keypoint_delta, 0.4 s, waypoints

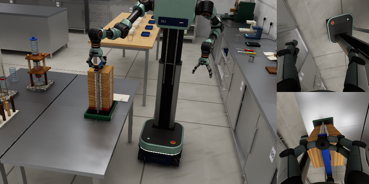R -253 683 1678, 0 100 0, -96 0 27, 21, tips 0 -21 128, 12 17 130, -12 17 130. L 563 834 2016, 0 100 0, -89 0 46, 126, tips 0 75 145, 12 -74 147, -12 -74 147. Base. Camera 1085, 2 45 89, 100 -4 0

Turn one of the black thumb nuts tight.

R500500500470501486530500514t500508496i500493497m500494497 L500500500 B500500500
